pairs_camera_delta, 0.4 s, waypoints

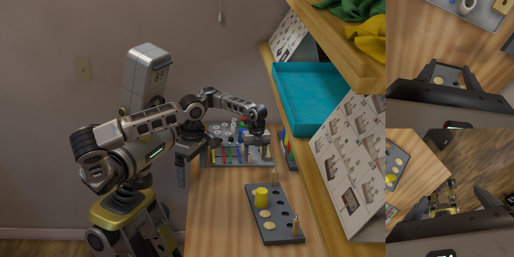R 0 130 1286, 1 89 46, -52 39 -76, 110. L 264 123 1891, 1 89 45, 99 -7 12, 63. Base. Camera 1932, -1 -89 -46

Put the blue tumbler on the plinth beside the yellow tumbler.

L: position x=-5 y=-77 z=+137 rotation rx=+0.3 ry=+0.0 rz=-0.1 | base forward=+0 left=+0 turn_left=+0.0
